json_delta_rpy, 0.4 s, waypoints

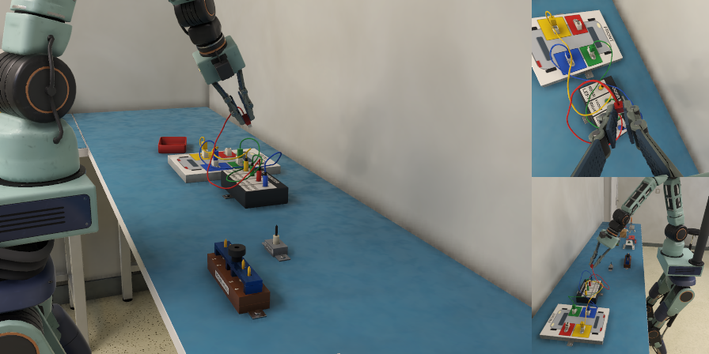R 520 222 206, 49 17 -85, 85 -29 44, 13. Base. Camera -88 -997 479, 46 84 -30, 88 -48 2

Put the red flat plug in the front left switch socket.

{"arm": {"position": {"x": 48.5, "y": 153.8, "z": -36.8}, "rotation": {"roll": 22.8, "pitch": 1.8, "yaw": 10.7}, "grip": 0.00}, "base": {"forward": -0.1, "left": -0.1, "turn_left": 0.0}}
